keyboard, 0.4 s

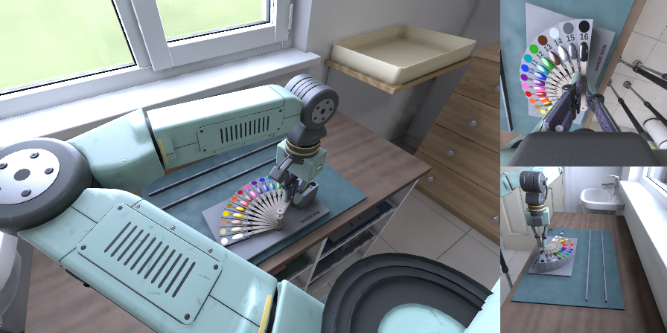R 91 438 344, 0 100 0, 71 0 -70, 7. Base. Camera 546, -2 70 71, 100 3 0

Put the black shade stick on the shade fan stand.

> f4 x7
